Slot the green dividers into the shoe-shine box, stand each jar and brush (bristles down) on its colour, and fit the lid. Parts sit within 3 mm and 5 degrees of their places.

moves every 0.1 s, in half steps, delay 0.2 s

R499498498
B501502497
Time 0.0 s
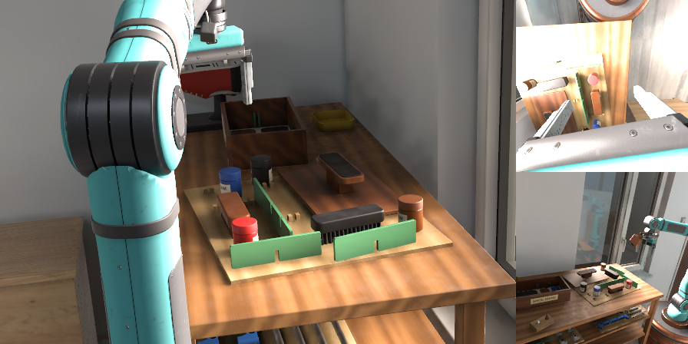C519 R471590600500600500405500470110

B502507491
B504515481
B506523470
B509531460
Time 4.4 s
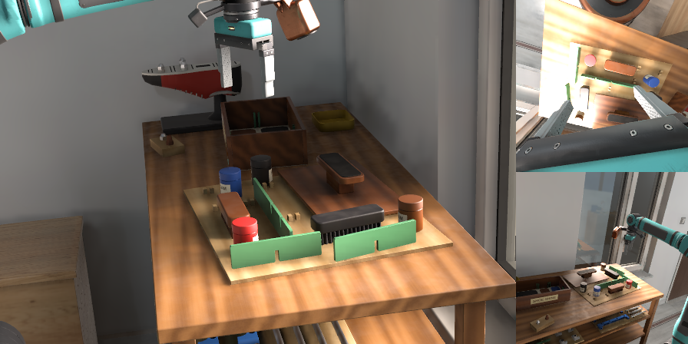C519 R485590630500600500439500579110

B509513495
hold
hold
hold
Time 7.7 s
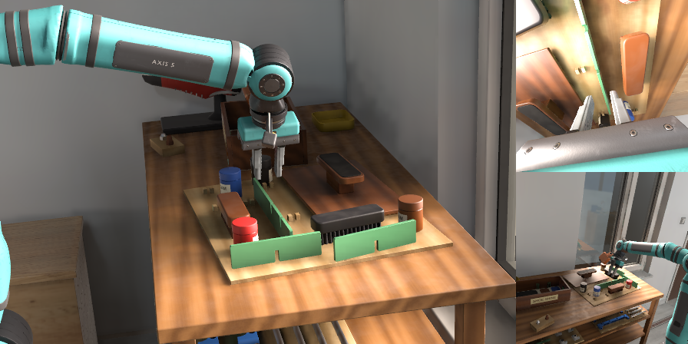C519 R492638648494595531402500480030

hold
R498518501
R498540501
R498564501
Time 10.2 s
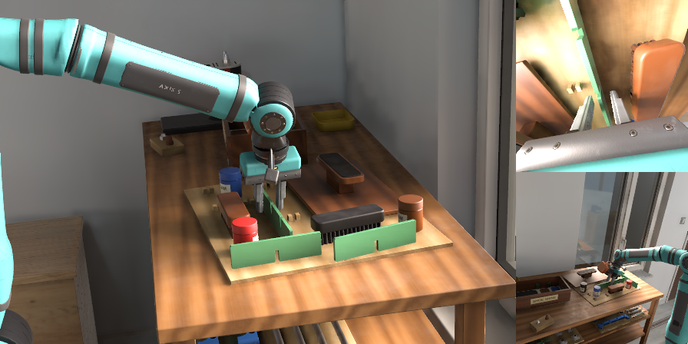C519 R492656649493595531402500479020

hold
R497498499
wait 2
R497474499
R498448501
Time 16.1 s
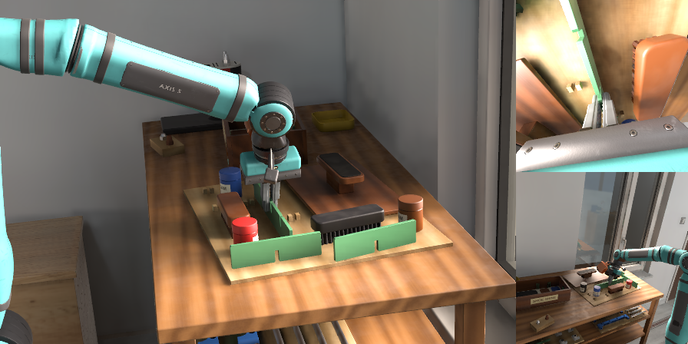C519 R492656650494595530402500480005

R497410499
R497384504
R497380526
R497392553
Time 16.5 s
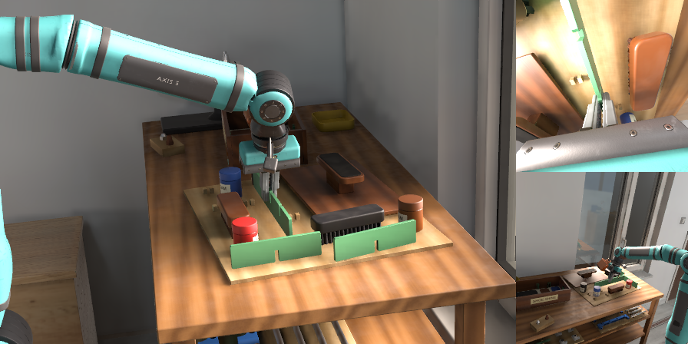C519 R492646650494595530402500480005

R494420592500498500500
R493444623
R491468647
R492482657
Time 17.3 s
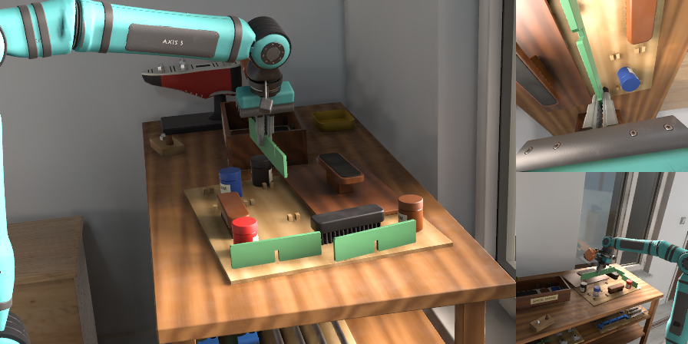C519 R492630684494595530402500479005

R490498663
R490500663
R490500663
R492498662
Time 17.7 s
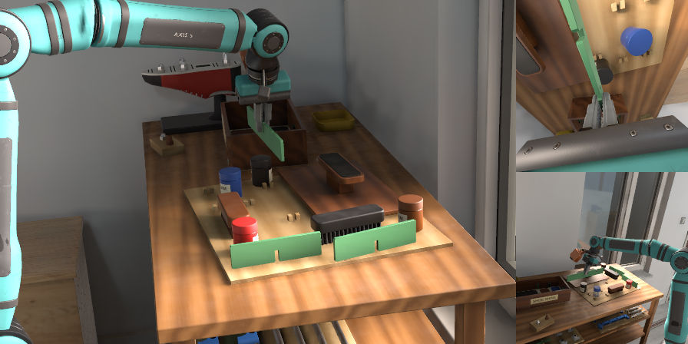C519 R491630708493595530402500478005

R492500662
R492498662
R492500662502498499500
R492498662
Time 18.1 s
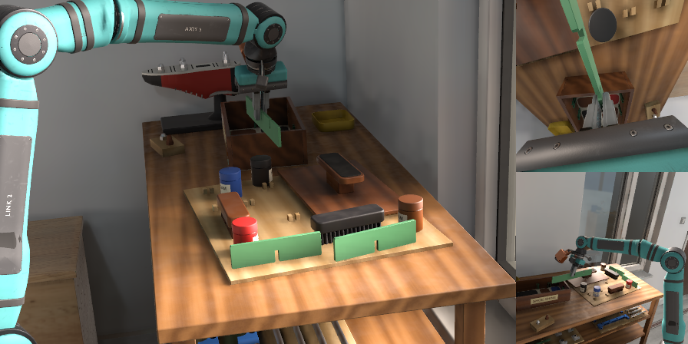C519 R490630733493595530402500478005

R492500662
R493500659
R493506655
R492510644
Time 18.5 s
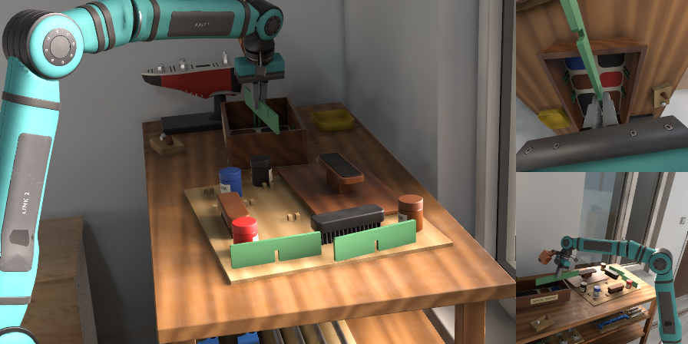C519 R490631757493595530403500477005

R494516616
R494518583
R497514548
hold
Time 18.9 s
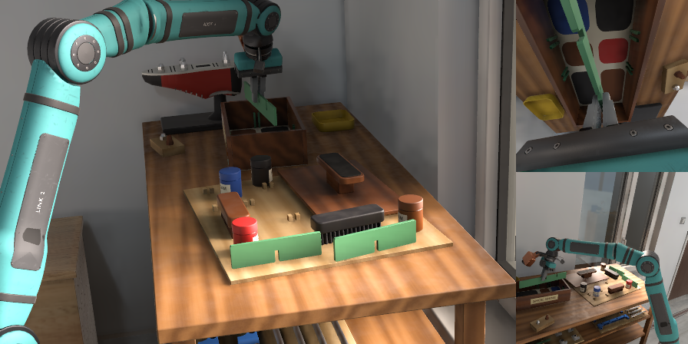C519 R489633777493595530403500477005

R501502506500500500500
hold
hold
hold
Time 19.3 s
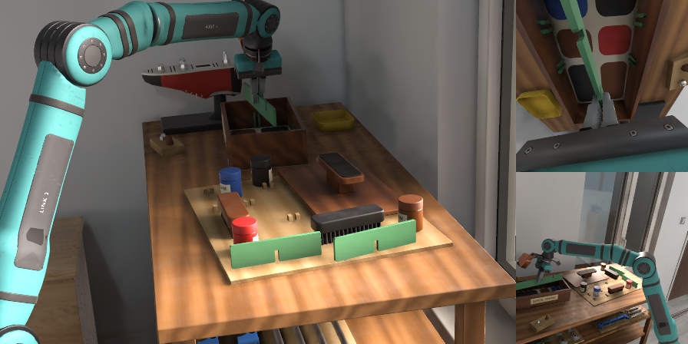C519 R489634780493595530403500477005

hold
hold
R502496495
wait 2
R500496496
hold
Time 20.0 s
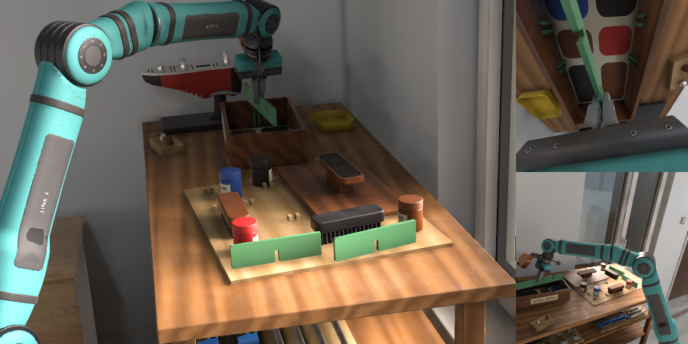C519 R490634780493595530403500477005

hold
R500504496
R500512496
R500518496500504500500
R502522495500510500500
R503522496500520500500
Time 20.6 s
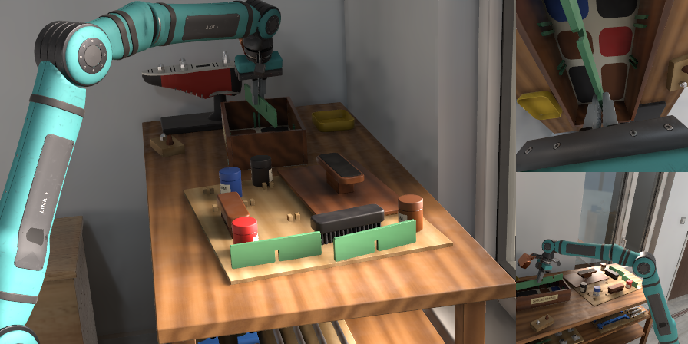C519 R490636780493595530403500477005

R503524496500526500500
R504524498500526500500
R502526499
R502528499502510499500
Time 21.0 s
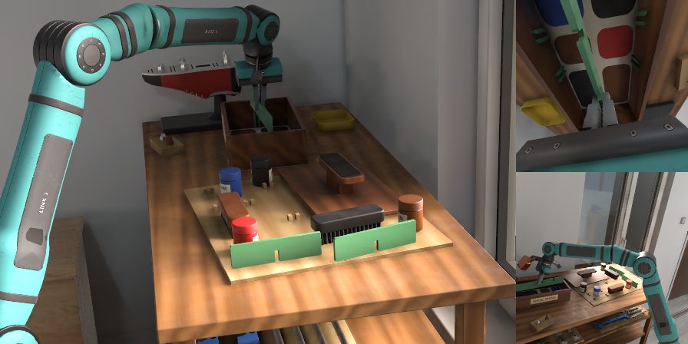C519 R490640779496595530401500488005

R499530498
R499538498
R498544496
R499552498
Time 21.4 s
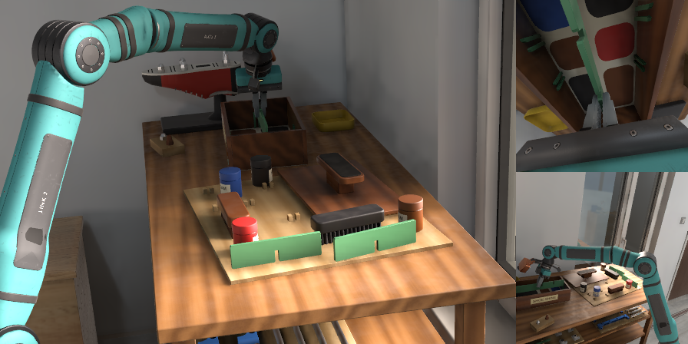C519 R490645779498595531400500493005

R499554498500500500500
R499546498
R501534497
R500520496
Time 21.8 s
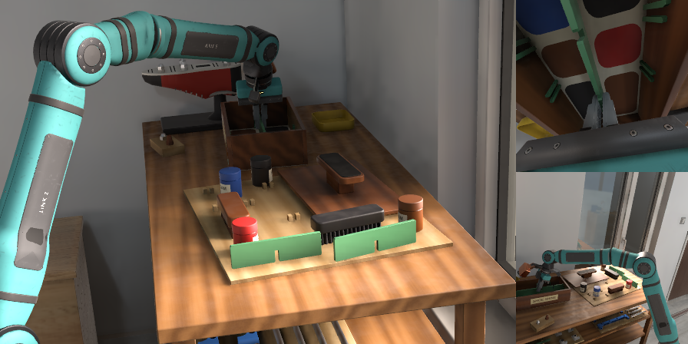C519 R490653780498595531400500493005

hold
R499500498
hold
hold
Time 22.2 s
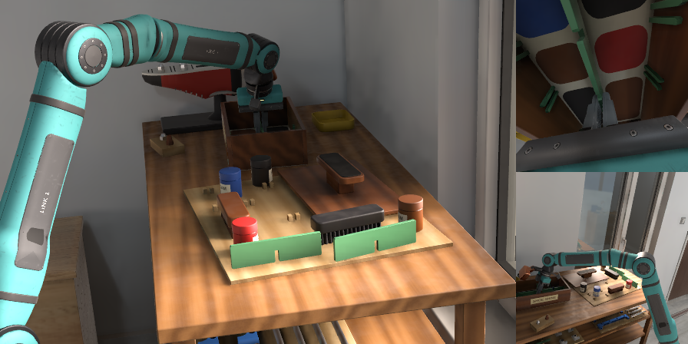C519 R490656779498595531400500493005

hold
hold
R500500500
hold
hold
R500500500500500500521
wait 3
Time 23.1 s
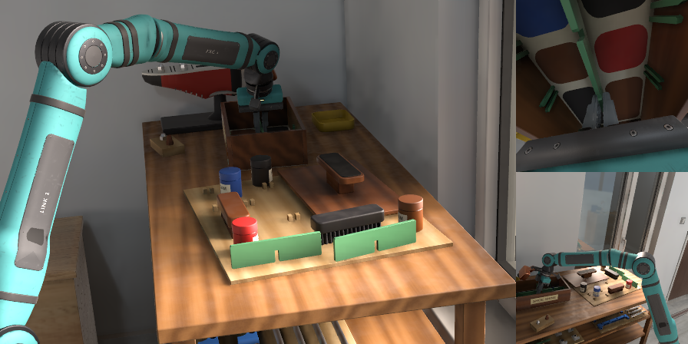C519 R490656780498595531400500493026

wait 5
R498496496
hold
hold
R498472496
R501448497
R501410497
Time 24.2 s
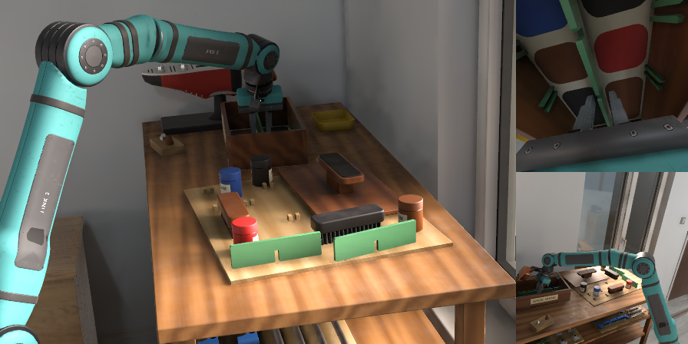C519 R490656780498595531400500493026

R499388494
R501390475500504500500
R501406448500508500500
R506434408500518500500
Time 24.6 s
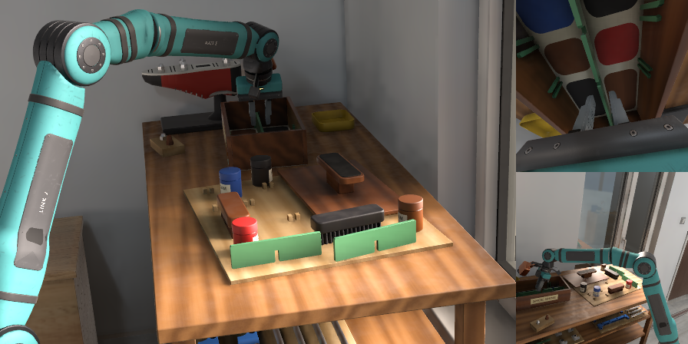C519 R490644779498595531400500493026

R510456375500526500500
R512472352500534500500
R511484341500536500500
R512492338500538500500
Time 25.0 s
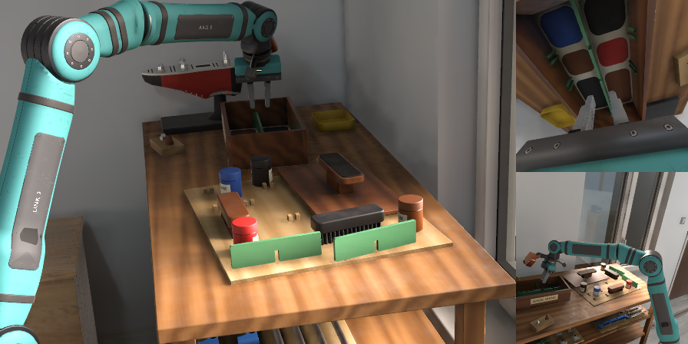C519 R491634767501595531400500502026

R510496337500538500500
R510496337499538498500
R510498337497538499500
R511498336497538499500
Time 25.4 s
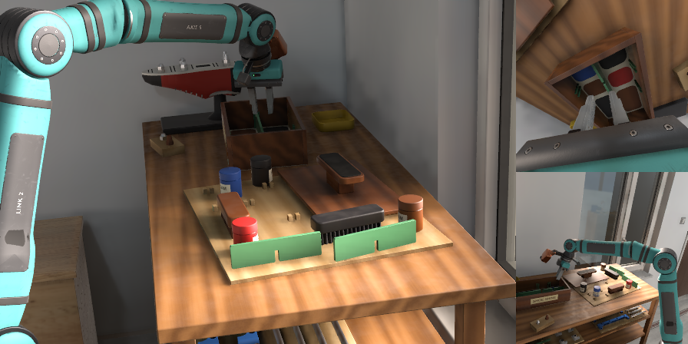C519 R493633743506595531402500522026

R511498336498538501500
R511498336500538500500
R511498336500538500500
R509498335499538498500
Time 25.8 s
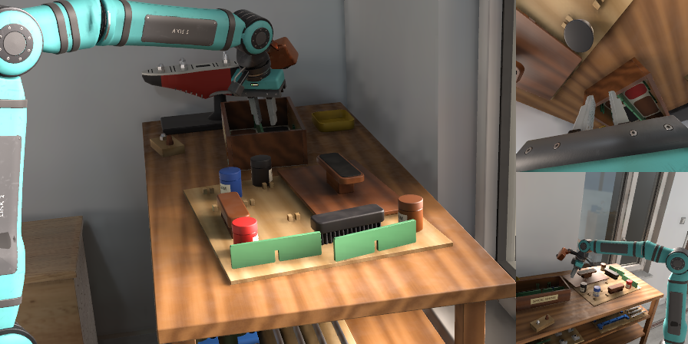C519 R494633718512595529409500541026

R509498335497538499500
R509498335497536499500
R511498336497536499500
R511498336500538500500
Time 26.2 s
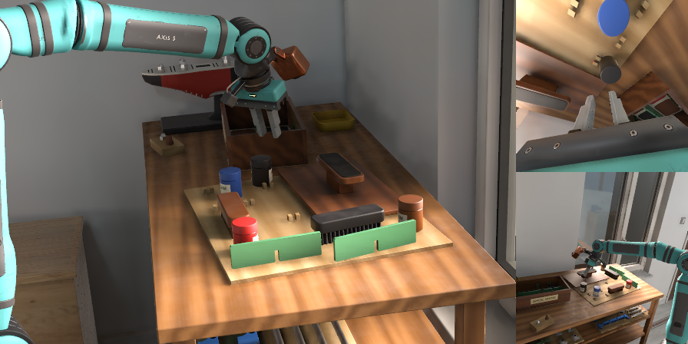C519 R495633693518595526418500558026

R511498336500538500500
R509498335498538501500
R510496337497538499500
R509498335497538499500
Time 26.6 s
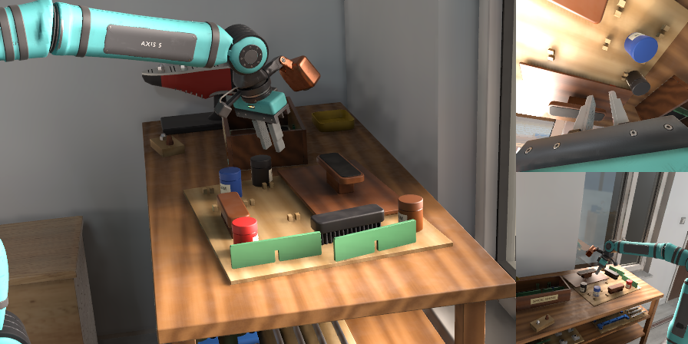C519 R497633669522595522431499573026

R511496336497538499500
R510496335497538499500
R510498335497538499500
R509500335497538499500
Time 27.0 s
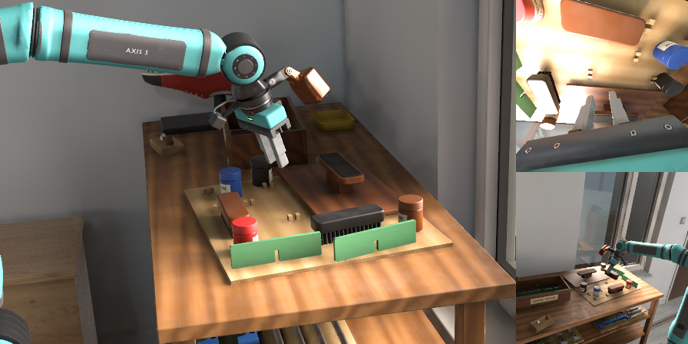C519 R498633644526595517447499585026

R509502335498538501500
R508508343498536501500
R509514353498532501500
R506522384497524499500
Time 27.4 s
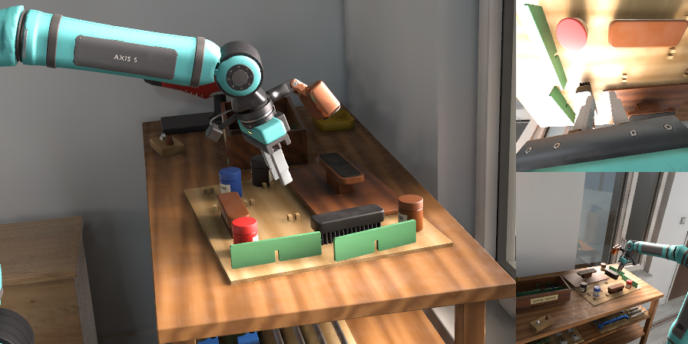C519 R499633620529595512465499594026

R503526416
R501522453
hold
R500504491500502500500
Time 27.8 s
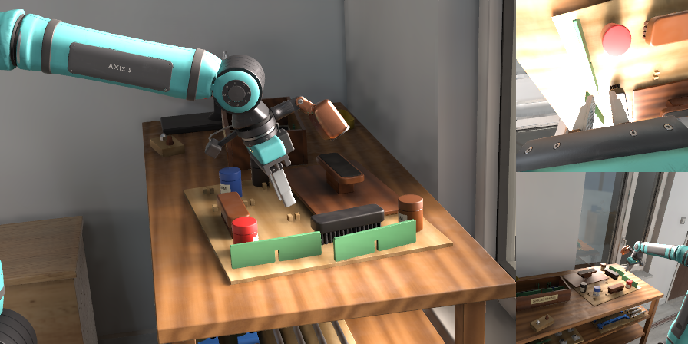C519 R500637602530595508476500597026

hold
hold
hold
hold
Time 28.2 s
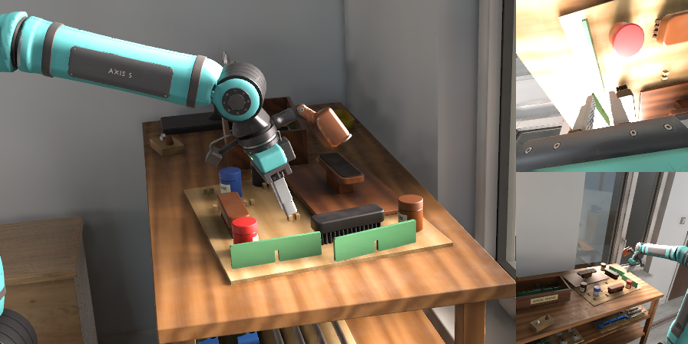C519 R500638600530595507477500597026

hold
R496496502
R495498504
hold
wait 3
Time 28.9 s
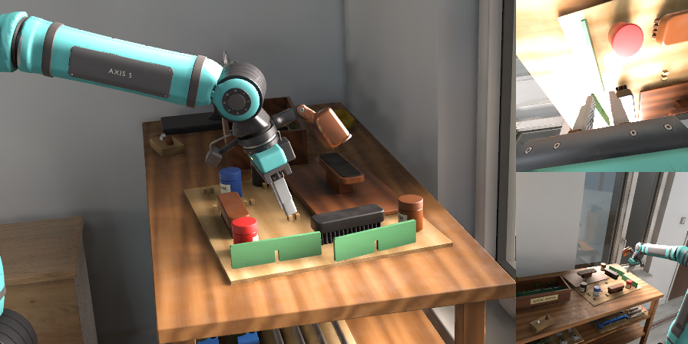C519 R500638601530595507478500597026

R497518499
R498540496
R498562496
R499574498500502500500
R497572499
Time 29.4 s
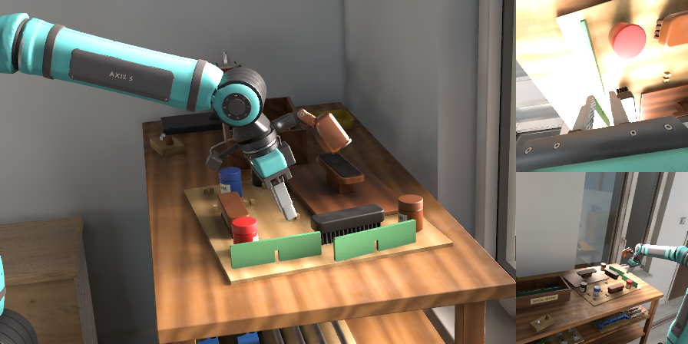C519 R500643600530595507478500597026

R497564499
R497548499
R497534499
R498518501
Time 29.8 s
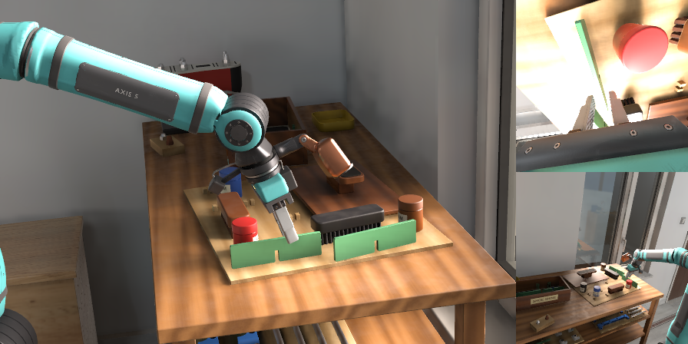C519 R500653600530595507478500598026

hold
R496502502
hold
hold
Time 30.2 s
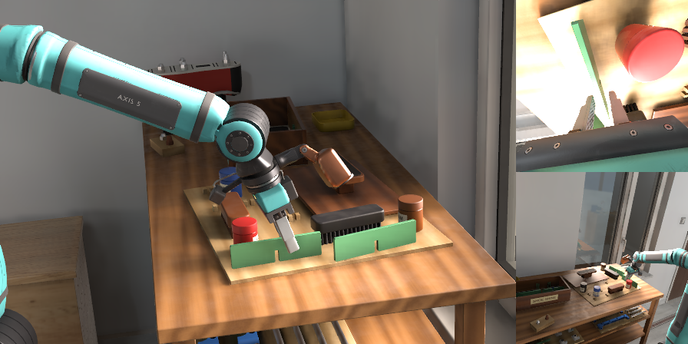C519 R500656600530595507478500598026

hold
R498498501499500498474
hold
hold
hold
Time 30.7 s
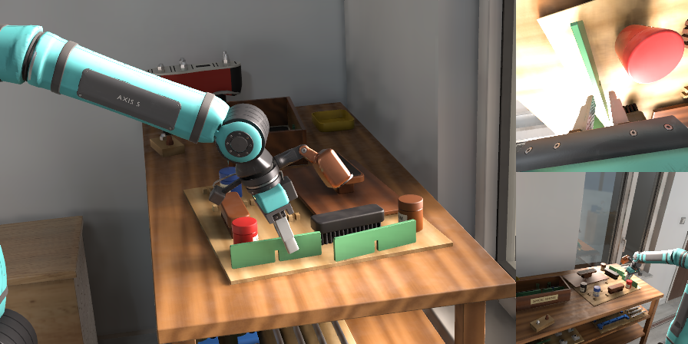C519 R500656600530595507478500598006

R497496499500500500500
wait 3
R498498501
hold
hold
R498476501
R497450499
R497410499
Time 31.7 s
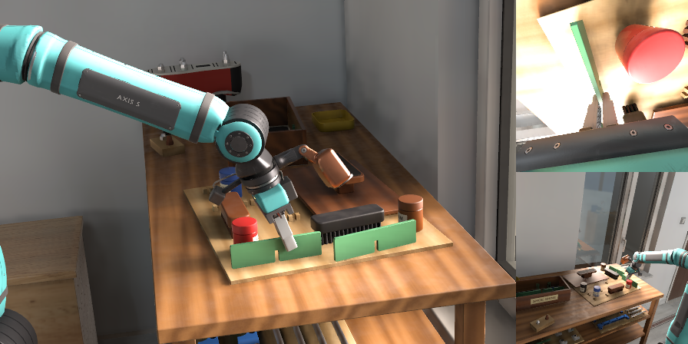C519 R500656600530595507478500598005

R497384504
R497378521
R496390546
R495416585500498500500
